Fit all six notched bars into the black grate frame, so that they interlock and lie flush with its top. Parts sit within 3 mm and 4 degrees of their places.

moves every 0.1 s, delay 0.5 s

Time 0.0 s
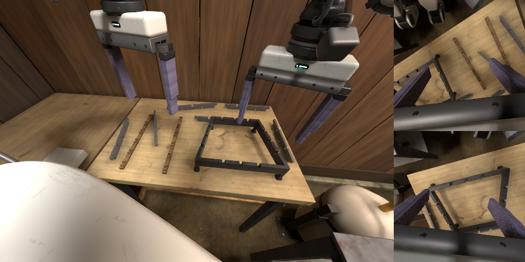C545 R545561310500600500413500550128e591505252 L472549323500600500413500550128e401489298 E529545

hold
B501500503
B502500511
B504500523
L499500500 B507500534
R499500501 B509500544
B510501553
R499500500 L499500500 B512501561
B513501567
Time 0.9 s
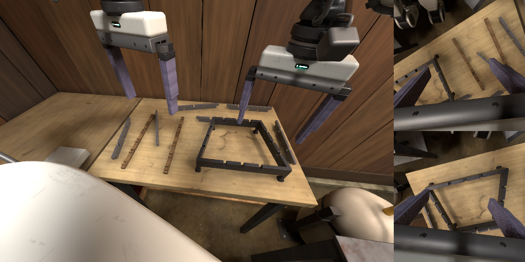C545 R545561310500600500413500550128e591505251 L472549323500600500413500550128e402489298 E529545

B514501572
B515501575
B515501576
B515501576
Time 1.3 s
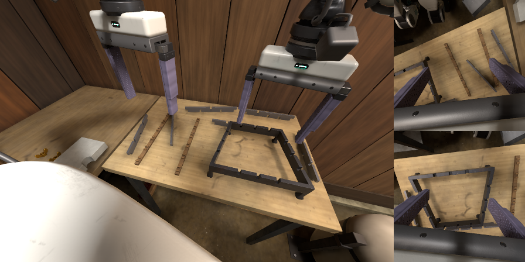C545 R545561311500600500413500550128e591505249 L472549323500600500413500550128e403489299 E529545

B514501574
B514501571
B513501565
B511500558
